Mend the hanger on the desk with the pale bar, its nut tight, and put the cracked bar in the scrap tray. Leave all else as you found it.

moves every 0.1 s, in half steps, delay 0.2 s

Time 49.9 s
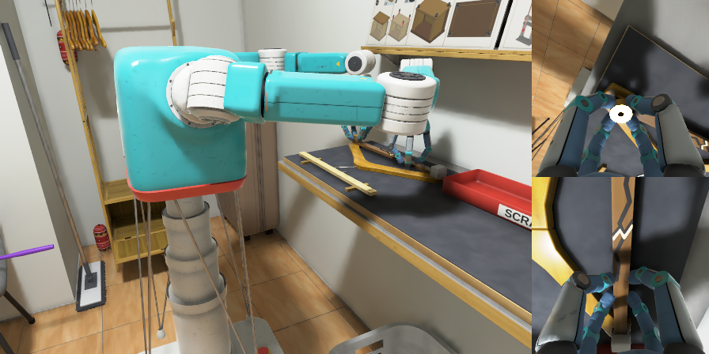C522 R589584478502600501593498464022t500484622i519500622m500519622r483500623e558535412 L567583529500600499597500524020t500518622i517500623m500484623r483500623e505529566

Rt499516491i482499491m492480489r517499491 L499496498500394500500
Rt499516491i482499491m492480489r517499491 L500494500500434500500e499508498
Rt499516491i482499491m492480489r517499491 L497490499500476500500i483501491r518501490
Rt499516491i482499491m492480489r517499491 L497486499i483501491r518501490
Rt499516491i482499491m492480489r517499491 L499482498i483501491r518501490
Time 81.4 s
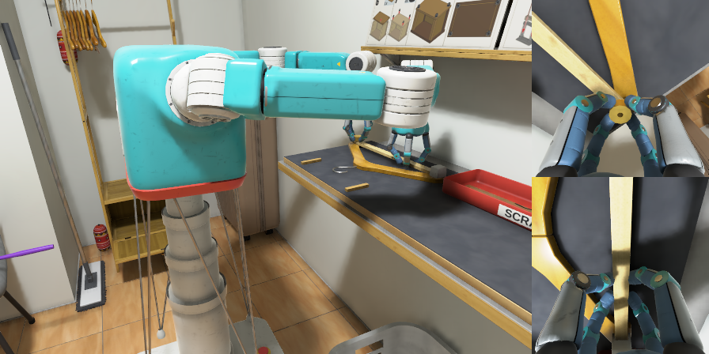C522 R589585479501600504593500462023t500483622i519500622m500519622r483500622e558532411 L567583528499600500406499467020t500516623i517500623m500483623r483500623e505528565

Rt501516491i477497487m504480490r518497491 L499496498498588501500
Rt501516491i477497487m504480490r518497491 L499498498498538501500m499512494r513501494
Rt501516491i477497487m504480490r518497491
Rt501516491i477497487m504480490r518497491
Rt501516491i477497487m504480490r518497491 L497496499t500491496i490501496m499511495
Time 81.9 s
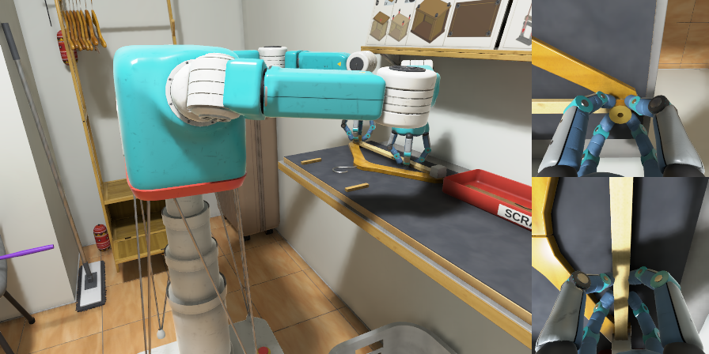C522 R589585479501600504593500462023t500483622i519500622m500519622r483500622e558532411 L567583528499600500408499538020t500516624i517500623m500483623r483500623e505527565

Rt501516491i477497487m504480490r518497491 Lt500496498i495500498m500505498r506500498
Rt501516491i477497487m504480490r518497491 Lt500501500i500500499m500500501r499500500
Rt501516491i477497487m504480490r518497491 L500496500500468500500t500502500i501500500m500499500r498500500
Rt501516491i477497487m504480490r518497491 L500494500502420499500t500503500i503500500m500497500r497500500
Rt501516491i477497487m504480490r518497491 L497494499502392499500t500503500i504500500m500496499r496500500
Rt501516491i477497487m504480490r518497491 L498496501502384499500
Rt501516491i477497487m504480490r518497491 L498498501500382500500t500502500i501500500m500499500r499500500
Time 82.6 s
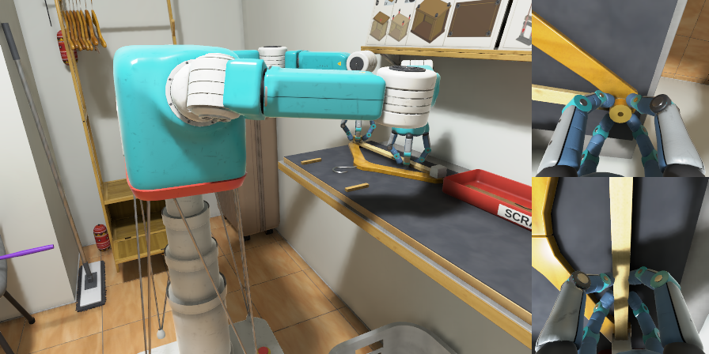C522 R589585479501600504593500462023t500483622i519500622m500519622r483500622e558532411 L567583528499600500401499511025t500519624i519500623m500481623r480500624e505527565

Rt501516491i477497487m504480490r518497491 L499498498500382500500t500501499e498506501
Rt501516491i477497487m504480490r518497491 L497496499500382500500
Rt501516491i477497487m504480490r518497491 L497498499503382501500
Rt501516491i477497487m504480490r518497491 L498498501503382501500i501500500
Rt501516491i477497487m504480490r518497491 L499496498500384500500
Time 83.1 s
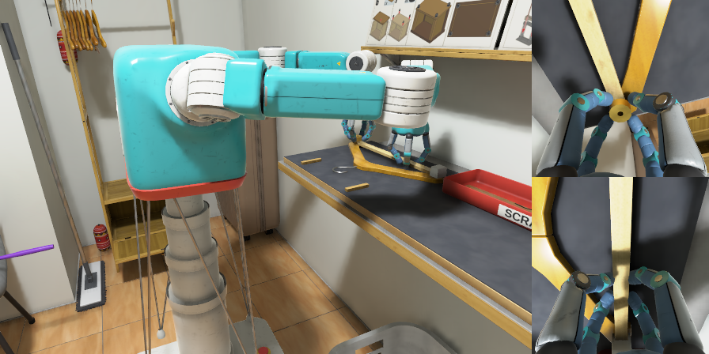C522 R589585479501600504593500462023t500483622i519500622m500519622r483500622e558532411 L567583528499600500456499410030t500522623i521500623m500478623r478500624e505527565

Rt501516491i477497487m504480490r518497491 L500496500500382500500
Rt501516491i477497487m504480490r518497491 L497498499502380499500e500510500
Rt501516491i477497487m504480490r518497491 L497498499502382499500
Rt501516491i477497487m504480490r518497491 L497498499500382500500
Rt501516491i477497487m504480490r518497491 L500496500500382500500
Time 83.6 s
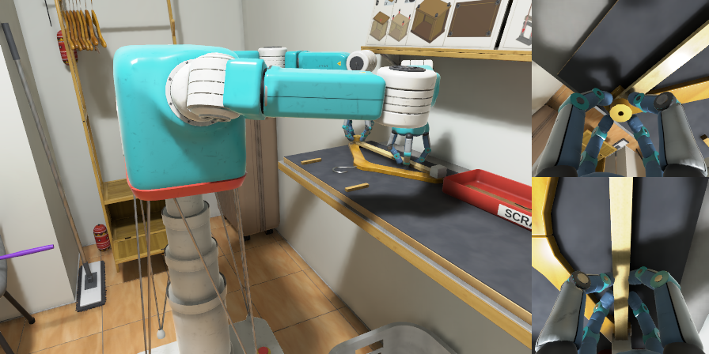C522 R589585479501600504593500462023t500483622i519500622m500519622r483500622e558532411 L567583528499600500551500414030t500522623i522500623m500479623r478500624e505528565

Rt501516492i477497487m505480490r518497491 L500496500503382501500
Rt501516492i477497487m505480490r518497491 L499496498503382501500
Rt501516491i477497487m505480490r518497491 L497498499502382499500
Rt501516491i477497487m505480490r518497491 L497498499500382500500
Rt501516491i477497487m505480490r518497491 L498498501500380500500
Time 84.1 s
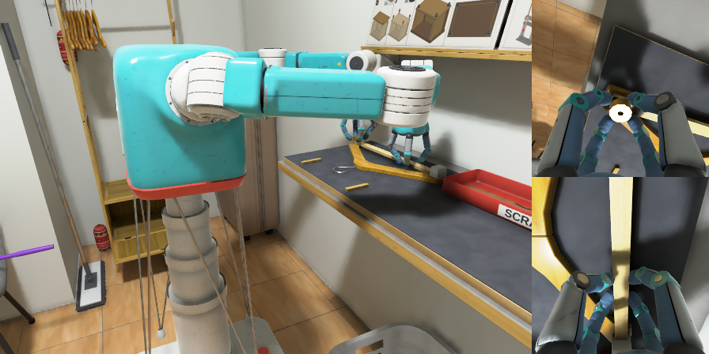C522 R589584479501600504593500462023t500483622i519500622m500519622r483500622e558532411 L567583528499600500600501508030t500522623i522500623m500479623r478500624e505529565

Rt501516491i477497487m505480490r518497491 L499496498501382502500
Rt501516491i477497487m505480490r518497491 L499496498503382501500
Rt501516491i477497487m505480490r518497491 L499496498502382499500
Rt501516491i477497487m505481490r518497491 L497498499502382499500e500512500
Rt501516491i477497487m505481490r518497491 L498498501500382500500
